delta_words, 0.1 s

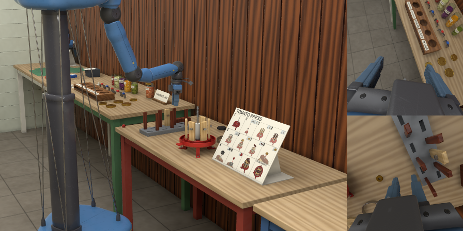R 7 721 3119, -6 100 -2, -25 1 97, 28. L -720 477 3564, -4 74 67, 100 0 6, 94. Base. Camera 1673, 0 25 97, 100 0 0

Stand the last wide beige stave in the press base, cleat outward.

R left 27 down 8 away 53 tipaway 1 ccw 8 tipright 2 L right 0 B500500500
